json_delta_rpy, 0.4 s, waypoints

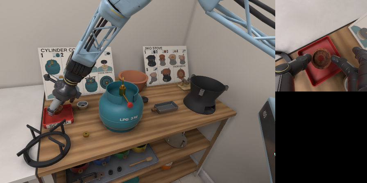R 951 181 68, 44 21 -87, 42 -91 -1, 50, tips 0 -38 175, 30 95 176, 0 36 178, -30 95 176. Camera 363 493 552, 39 -76 -52, -85 -52 11

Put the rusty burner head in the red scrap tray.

{"arm": {"position": {"x": -1.9, "y": -1.8, "z": -28.7}, "rotation": {"roll": 0.3, "pitch": 0.0, "yaw": 0.0}, "grip": 0.24, "thumb": {"thumb_x": 0.0, "thumb_y": 23.3, "thumb_z": -6.0}, "index": {"index_x": 0.0, "index_y": 0.1, "index_z": -0.1}, "middle": {"middle_x": 0.0, "middle_y": -35.1, "middle_z": -11.4}, "ring": {"ring_x": 0.0, "ring_y": -0.2, "ring_z": 0.0}}}
